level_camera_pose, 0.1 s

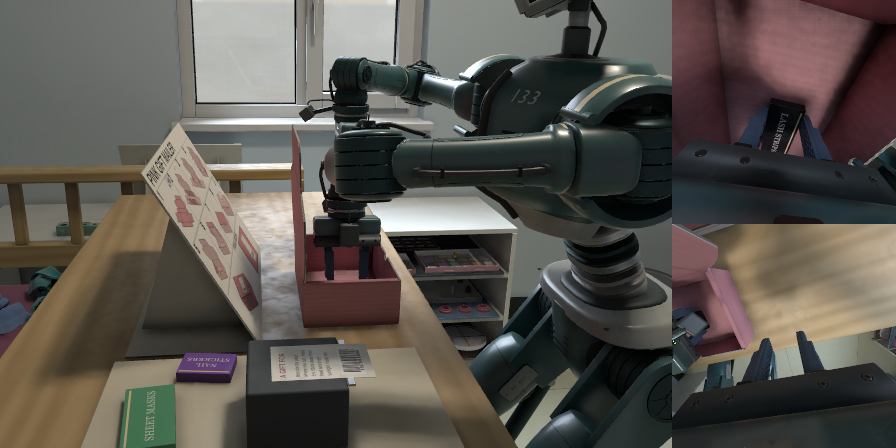R 32 306 1222, 1 100 0, -12 0 99, 35. L 25 438 1007, 2 99 -17, 99 0 10, 44. Base. Camera 458, 1 31 95, 100 -2 0
R508576555501600500488500599035 L506609502502599483599500510044 B500500500

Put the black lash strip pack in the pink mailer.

L506609502502599483599500510055
